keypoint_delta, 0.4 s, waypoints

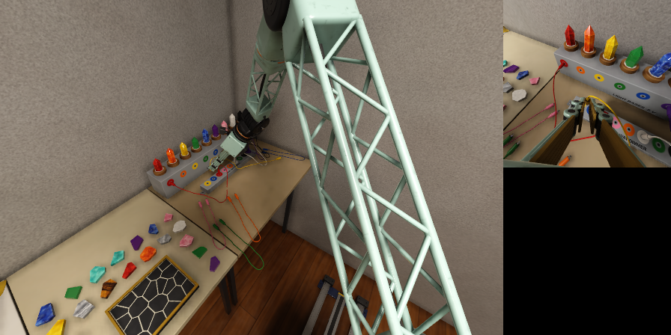R -183 633 772, -59 80 12, 27 5 96, 10. Base. Head -2 40. Camera 775, 0 64 77, 100 0 0

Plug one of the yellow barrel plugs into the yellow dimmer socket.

R473546492508506497496502479 B500500500 E503501
